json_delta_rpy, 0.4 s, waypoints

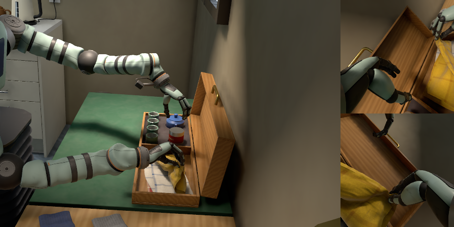R 708 -140 888, 75 18 -64, 57 32 76, 0, tips 13 31 106, 19 41 105, 3 40 106. L 696 59 955, 16 -8 -98, -88 44 -18, 50, tips 13 -8 104, 18 -71 105, 3 -71 105. Base. Camera 630 -1145 1483, 3 92 -40, 100 0 8

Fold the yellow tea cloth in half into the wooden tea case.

{"right": {"position": {"x": -0.1, "y": -2.9, "z": -13.0}, "rotation": {"roll": -0.2, "pitch": 1.3, "yaw": -0.9}, "thumb": {"thumb_x": 1.2, "thumb_y": 19.2, "thumb_z": -6.8}, "index": {"index_x": -2.5, "index_y": -11.2, "index_z": -5.1}, "middle": {"middle_x": 1.1, "middle_y": -5.9, "middle_z": -3.1}}, "left": {"position": {"x": 0.1, "y": 0.1, "z": -0.1}, "thumb": {"thumb_x": 0.1, "thumb_y": 0.3, "thumb_z": 0.0}, "index": {"index_x": 0.0, "index_y": -0.2, "index_z": 0.0}, "middle": {"middle_x": 0.0, "middle_y": -0.2, "middle_z": 0.0}}, "base": {"forward": -0.1, "left": 0.0, "turn_left": 0.0}}
